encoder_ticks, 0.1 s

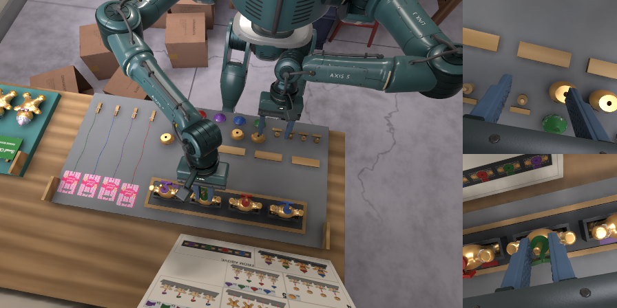R joints 98 22 -103 74 84 -70 -126, 620 -109 110, 35 0 -94, 1 -100 0, 21. L joints 99 24 -104 122 70 -82 -78, 398 49 85, 37 2 -93, 2 -100 -1, 66. Torso joints 330. Base. Camera 733 -22 746, -35 -6 -94, -17 98 1
3165,2297,871,2890,3000,1256,615,21,3173,2324,868,3441,2845,1120,1158,66,330,0,0,2048

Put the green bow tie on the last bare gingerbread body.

3166,2297,871,2889,3000,1256,615,0,3159,2256,878,3394,2843,1116,1175,66,330,0,0,2048
